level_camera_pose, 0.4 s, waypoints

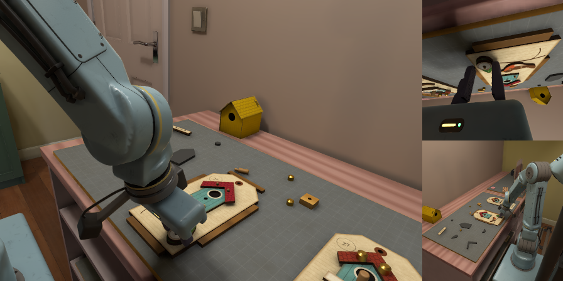R -45 291 325, 22 95 24, -73 0 69, 32. Base. Camera 332, 3 40 91, 100 -7 0
R489573331522595524427500569032 B500500500

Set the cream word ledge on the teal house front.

R488568334521595525424499565026
